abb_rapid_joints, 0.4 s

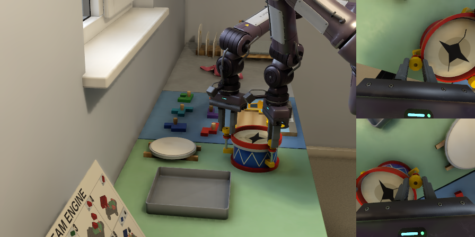R joints 100 15 -113 87 -70 10 86, 498 -44 111, 0 0 -100, 97 -24 0, 28. L joints 127 -5 -133 118 -35 15 -124, 341 -3 111, 0 0 -100, 50 -86 0, 29. Torso joints 686. Base. Camera 56 1448 745, 35 -86 -36, -92 -38 1
T_ROB_R: MoveAbsJ [99.5,14.7,-112.8,86.6,-70.2,10.2,85.7], vmax, fine, tool0;
T_ROB_R: g_MoveTo 28.4;
T_ROB_L: MoveAbsJ [127.2,-4.6,-132.9,118.1,-35.0,14.6,-124.4], vmax, fine, tool0;
T_ROB_L: g_MoveTo 28.8;
Set_torso [685.6];
Set_base [0.0,0.0,0.0];

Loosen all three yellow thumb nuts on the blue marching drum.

T_ROB_R: MoveAbsJ [103.3,13.1,-117.9,87.9,-65.7,13.3,56.8], vmax, fine, tool0;
T_ROB_R: g_MoveTo 0.2;
T_ROB_L: MoveAbsJ [122.6,-0.9,-128.9,117.4,-42.3,13.2,-92.5], vmax, fine, tool0;
T_ROB_L: g_MoveTo 0.4;
